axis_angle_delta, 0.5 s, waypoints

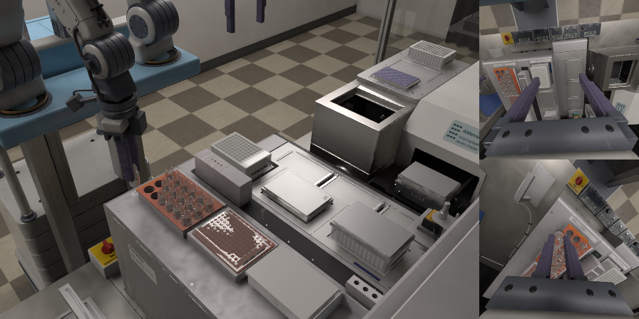R 616 -109 1127, 0 0 -100, -59 81 0, 19. L 556 256 1320, 0 0 -100, 0 100 0, 80. Camera 1256 -410 1672, -58 54 -61, 68 73 0

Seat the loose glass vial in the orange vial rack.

right position: -0.6 3.2 -2.6; rotation: -0.01 0.01 -1.00 16.0; gripper: 1.3
left position: 0.0 0.0 0.0
